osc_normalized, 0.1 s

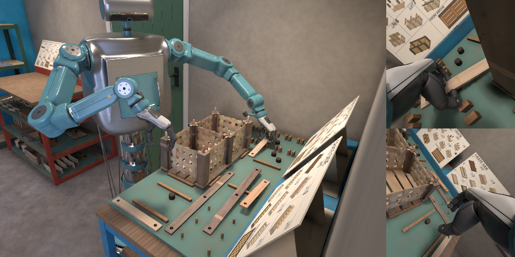R 478 -102 233, 0 0 -100, 82 58 0, 50, tips 15 14 125, 21 79 126, 4 79 126. L 468 528 37, 0 -7 -100, -99 -17 1, 14, tips 17 -25 106, 18 -66 107, 6 -44 73. Base. Camera 1148 -482 655, -71 56 -43, 61 79 2

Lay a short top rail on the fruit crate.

[0.000, 0.000, 0.000, 0.000, 0.000, 0.000, -0.04, 0.000, 0.000, 0.000, 0.000, 0.000, 0.000, 0.000, 0.000, 0.000, 0.000, 0.000, 0.000, 0.000, 0.000, 0.000, 1.00, 0.000, 0.000, 0.000, 0.000, 0.000, 0.000, 0.000, 0.000, -0.008, 0.000, 0.000, 0.000]
